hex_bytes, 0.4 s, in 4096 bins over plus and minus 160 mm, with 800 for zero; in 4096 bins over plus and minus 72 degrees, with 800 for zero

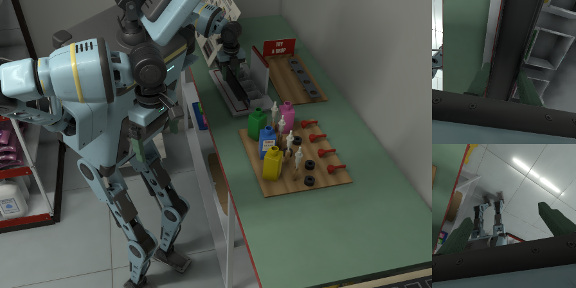R -140 662 747, 0 100 0, -56 0 -83, 110. L 58 1007 1561, 0 100 0, 95 1 30, 44. Base. Camera 1091, 0 67 75, 100 0 0

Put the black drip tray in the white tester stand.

8008008008008008000008227F49677F380F800AFA800800800
